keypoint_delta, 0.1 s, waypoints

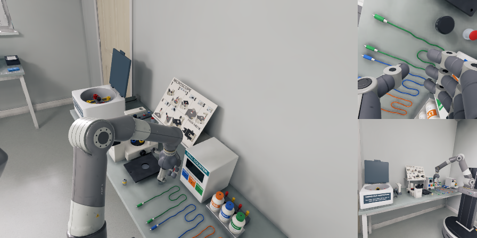R 42 874 758, 1 100 3, 49 -4 87, 27, tips 0 -26 175, 30 24 178, 0 24 178, -30 24 178. Base. Camera 1844, 7 56 83, 99 -12 0

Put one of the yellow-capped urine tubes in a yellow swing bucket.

R500499500499501500499501500t500500500i500500499m500501500r500501500 B453500500
